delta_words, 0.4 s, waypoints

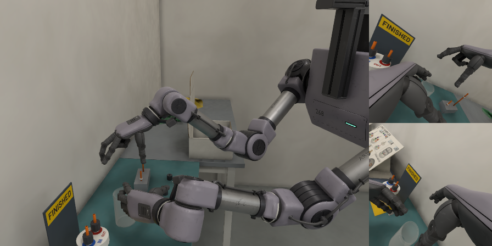R -178 372 720, -22 97 -10, -89 -24 -39, 96, tips 15 -12 123, 26 105 124, 5 106 125, -11 40 66, -27 37 60. L -109 431 659, -3 28 96, 100 0 3, 96, tips 15 12 123, 26 -105 124, 5 -106 125, -16 -106 122, -40 -102 103. Base. Camera 594, 0 33 94, 100 0 0

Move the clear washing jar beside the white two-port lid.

R down 38t500500500i500500500r500500500l500500501 L down 38 tipaway 0t500500500i500500500m500500500r500500500 B500500500
